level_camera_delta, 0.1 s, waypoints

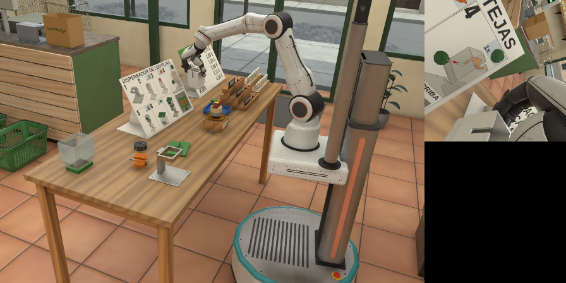R -59 660 2039, 30 87 38, -80 1 60, 70, tips 22 19 177, 34 110 178, 9 110 178, -14 61 79, -31 60 72. Base. Camera 851, 2 47 88, 100 -4 0

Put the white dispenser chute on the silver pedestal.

R509470435499478492486t501527496i499486498m500486497r500500500l501499501 B500500500
